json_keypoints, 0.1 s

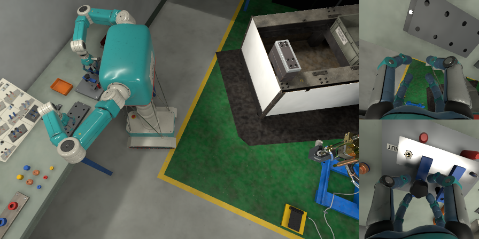R 315 -103 97, -1 0 -100, 79 62 -1, 45, tips 0 -29 123, 29 0 123, 0 29 123, -29 0 123. L 359 344 138, 0 -1 -100, 70 -71 1, 41, tips 0 27 123, 27 0 123, 0 -27 123, -27 0 123. Base. Camera -320 796 1298, 2 -40 -92, -100 -2 -1
{"right": {"points": [316.6, -103.3, 217.1, 289.8, -123.4, 97.3, 341.1, -83.0, 96.9], "thumb": [0.0, -29.4, 123.1], "index": [29.2, 0.0, 123.2], "middle": [0.0, 29.2, 123.1], "ring": [-29.2, 0.0, 123.2]}, "left": {"points": [358.8, 345.4, 258.0, 380.2, 322.6, 138.2, 337.4, 365.9, 137.8], "thumb": [0.0, 27.2, 122.9], "index": [26.8, 0.0, 122.9], "middle": [0.0, -27.1, 123.2], "ring": [-26.9, 0.0, 122.9]}, "base": [0.0, 0.0, 0.000]}

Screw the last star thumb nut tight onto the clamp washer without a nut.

{"right": {"points": [316.7, -102.7, 216.4, 303.1, -133.5, 96.6, 327.9, -72.9, 96.1], "thumb": [0.0, -29.1, 122.6], "index": [29.6, 0.0, 123.3], "middle": [0.0, 28.9, 122.7], "ring": [-29.6, 0.0, 123.1]}, "left": {"points": [358.8, 345.2, 258.1, 379.9, 322.5, 138.3, 337.6, 365.5, 137.8], "thumb": [0.0, 27.1, 122.9], "index": [27.1, 0.0, 123.0], "middle": [0.0, -26.3, 122.8], "ring": [-26.2, 0.0, 122.9]}}
